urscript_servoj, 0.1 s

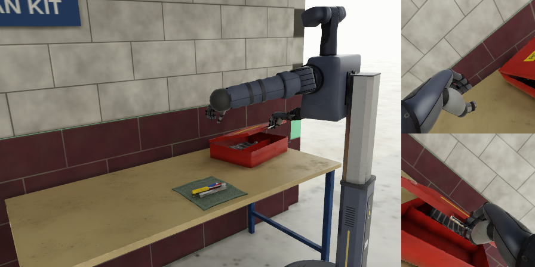R joints 12 63 -57 130 -31 -63 91, 464 -245 214, 54 -3 -84, 84 -4 54, 0, tips 15 40 124, 22 52 125, 4 52 125, -13 55 121, -28 53 109. L joints 75 54 -90 118 21 -51 72, 583 142 322, 37 -12 -92, -88 27 -39, 30, tips 15 -24 124, 21 -70 125, 4 -70 126, -13 -69 122, -27 -72 109. Torso joints 872. Base. Camera -505 1468 697, 65 -72 -25, -75 -66 -4
servoj([0.2166, 1.0940, -1.0013, 2.2767, -0.5459, -1.1057, 1.5917]) # right
rq_move(255) # right
set_thumb([0.015, 0.040, 0.124]) # right
set_index([0.022, 0.052, 0.125]) # right
set_middle([0.004, 0.052, 0.125]) # right
set_ring([-0.013, 0.055, 0.121]) # right
set_little([-0.028, 0.053, 0.109]) # right
servoj([1.3158, 0.9361, -1.5649, 2.0610, 0.3752, -0.8906, 1.2518]) # left
rq_move(175) # left
set_thumb([0.015, -0.024, 0.124]) # left
set_index([0.021, -0.070, 0.125]) # left
set_middle([0.004, -0.070, 0.126]) # left
set_ring([-0.013, -0.069, 0.122]) # left
set_little([-0.027, -0.072, 0.109]) # left
set_torso([0.872])
set_base([0.000, 0.000, 0.0000])

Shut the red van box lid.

servoj([0.1398, 1.0587, -1.0187, 2.2108, -0.7025, -1.0802, 1.6851]) # right
rq_move(254) # right
set_thumb([0.017, 0.053, 0.118]) # right
set_index([0.020, 0.044, 0.121]) # right
set_middle([0.004, 0.050, 0.123]) # right
set_ring([-0.012, 0.053, 0.121]) # right
set_little([-0.027, 0.052, 0.109]) # right
servoj([1.3154, 0.9389, -1.5644, 2.0657, 0.3733, -0.8923, 1.2532]) # left
rq_move(174) # left
set_base([0.000, 0.000, -0.0001])
